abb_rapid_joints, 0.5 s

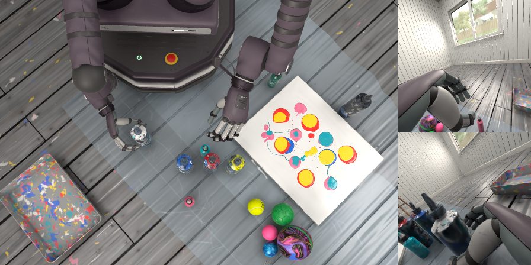R joints -5 102 -25 104 -27 -93 67, 488 -64 107, 21 88 -42, 97 -23 0, 74, tips 15 -3 140, 21 85 141, 4 86 141, -12 86 136, -27 89 121. L joints 34 14 7 131 115 35 -135, 524 211 483, 35 -46 -82, -93 -7 -36, 30, tips 15 -20 139, 21 -64 141, 4 -65 140, -12 -66 136, -27 -68 121. Torso joints 56. Camera 749 181 1505, -20 -1 -98, -4 100 0
T_ROB_R: MoveAbsJ [-4.9,101.9,-24.5,103.9,-27.2,-93.3,67.1], vmax, fine, tool0;
T_ROB_R: g_MoveTo 73.7;
T_ROB_R: Set_thumb [14.9,-3.0,139.9];
T_ROB_R: Set_index [20.9,85.4,140.7];
T_ROB_R: Set_middle [4.2,85.9,140.7];
T_ROB_R: Set_ring [-12.4,86.3,136.0];
T_ROB_R: Set_little [-27.5,88.9,120.7];
T_ROB_L: MoveAbsJ [34.1,14.1,6.5,130.9,115.2,34.7,-135.2], vmax, fine, tool0;
T_ROB_L: g_MoveTo 29.7;
T_ROB_L: Set_thumb [15.1,-19.7,139.4];
T_ROB_L: Set_index [21.0,-64.2,140.9];
T_ROB_L: Set_middle [4.1,-64.6,140.3];
T_ROB_L: Set_ring [-12.5,-65.5,136.0];
T_ROB_L: Set_little [-27.5,-67.6,120.9];
Set_torso [56.2];

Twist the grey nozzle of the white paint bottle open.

T_ROB_R: MoveAbsJ [-5.0,101.9,-24.5,104.0,-27.2,-93.3,67.1], vmax, fine, tool0;
T_ROB_R: g_MoveTo 59.5;
T_ROB_R: Set_thumb [15.0,2.5,140.0];
T_ROB_R: Set_index [20.8,75.8,140.7];
T_ROB_R: Set_middle [4.2,76.3,140.7];
T_ROB_R: Set_ring [-12.4,76.6,136.0];
T_ROB_R: Set_little [-27.5,79.2,120.7];
T_ROB_L: g_MoveTo 30.0;
T_ROB_L: Set_thumb [15.2,-19.4,139.5];
T_ROB_L: Set_index [21.0,-64.6,140.0];
T_ROB_L: Set_middle [4.1,-64.8,140.4];
T_ROB_L: Set_ring [-12.5,-65.5,136.1];
T_ROB_L: Set_little [-27.5,-67.3,120.9];
